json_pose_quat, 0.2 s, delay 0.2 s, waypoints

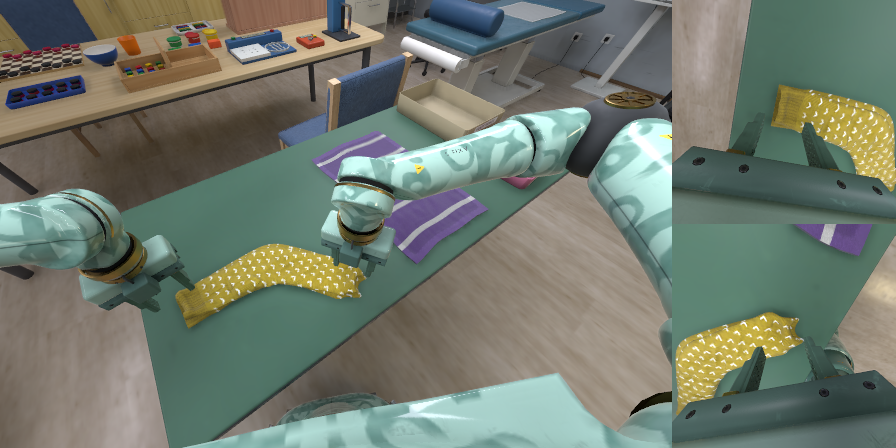R 380 -80 877, 1 2 -100, -50 -87 -2, 54. L 374 258 876, 1 -1 -100, 50 -87 2, 53. Base. Head -9 53. Camera 162 -12 1310, 59 -9 -80, -16 -99 0
{"right": {"position": [0.380, -0.080, 0.877], "rotation": [0.011, -0.967, 0.256, -0.004], "gripper": 0.054}, "left": {"position": [0.374, 0.258, 0.876], "rotation": [0.009, 0.966, 0.258, 0.004], "gripper": 0.053}, "base": [0.000, 0.000, 0.000], "head": [-0.156, 0.925]}

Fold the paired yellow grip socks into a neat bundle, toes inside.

{"right": {"position": [0.381, -0.077, 0.827], "rotation": [0.056, -0.965, 0.256, -0.015], "gripper": 0.055}, "left": {"position": [0.375, 0.259, 0.825], "rotation": [0.054, 0.968, 0.245, 0.016], "gripper": 0.050}, "base": [0.000, 0.000, 0.001]}
